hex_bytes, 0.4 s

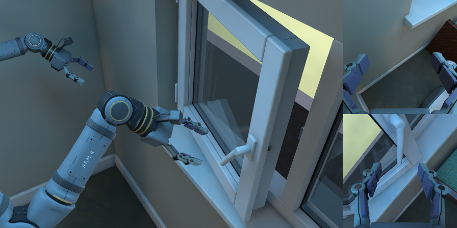R 64 610 596, 80 59 9, -22 43 -88, 67. L -324 782 1144, 81 57 -14, -9 -11 -99, 106. Camera 1749, 0 65 76, 100 0 0

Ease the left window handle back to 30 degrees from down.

done
